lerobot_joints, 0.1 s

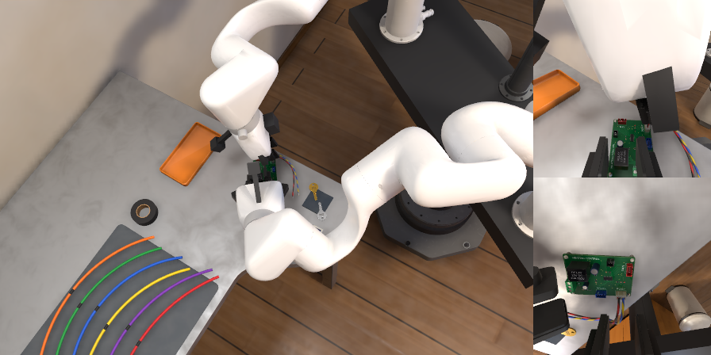R joints 25 41 -1 64 10 87 39, 596 -39 75, -25 7 -97, -28 -96 0, 24. L joints 26 52 -28 70 80 94 -122, 647 18 63, -25 -84 -47, -96 29 0, 26. Camera 720 509 1123, -8 -42 -91, -91 40 -10
{"right_j1.pos": 25.2, "right_j2.pos": 41.2, "right_j3.pos": -1.0, "right_j4.pos": 63.9, "right_j5.pos": 10.4, "right_j6.pos": 86.7, "right_j7.pos": 39.2, "right_grip.pos": 26, "left_j1.pos": 26.3, "left_j2.pos": 51.6, "left_j3.pos": -28.3, "left_j4.pos": 70.3, "left_j5.pos": 80.4, "left_j6.pos": 93.8, "left_j7.pos": -122.5, "left_grip.pos": 29}

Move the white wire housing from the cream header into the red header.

{"right_j1.pos": 25.2, "right_j2.pos": 41.2, "right_j3.pos": -1.0, "right_j4.pos": 63.8, "right_j5.pos": 10.4, "right_j6.pos": 86.7, "right_j7.pos": 39.2, "right_grip.pos": 26, "left_j1.pos": 26.4, "left_j2.pos": 53.6, "left_j3.pos": -27.4, "left_j4.pos": 68.4, "left_j5.pos": 80.4, "left_j6.pos": 93.7, "left_j7.pos": -122.9, "left_grip.pos": 23}
